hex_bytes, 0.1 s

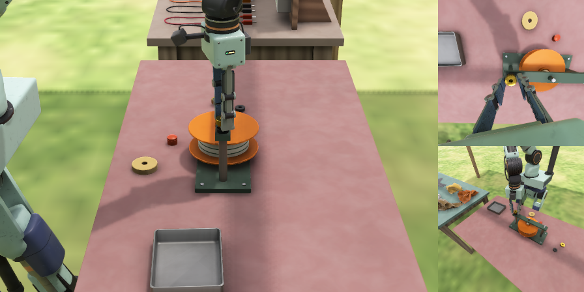R 6 640 1222, 1 100 1, -28 0 96, 34. Base. Camera 805, 0 50 86, 100 1 0

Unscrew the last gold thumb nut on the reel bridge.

7FD8008048087F2A20BCD800800800
